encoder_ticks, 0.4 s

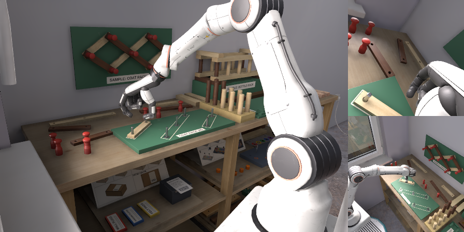R joints 19 25 92 26 43 -77, 719 -126 64, 1 -3 -100, 93 36 0, 28, tips 23 32 157, 24 100 158, 9 63 95, -14 60 82, -31 56 75. Torso joints 371. Base. Camera -38 579 444, 59 -74 -34, -77 -63 3
2264,2338,3100,2347,2537,1171,28,23,32,157,24,100,158,9,63,95,-14,60,82,-31,56,75,371,0,0,2048

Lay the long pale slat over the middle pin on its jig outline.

2200,2389,2974,2061,2507,1443,63,22,7,176,21,127,178,9,62,104,-14,56,91,-30,55,84,371,0,0,2048
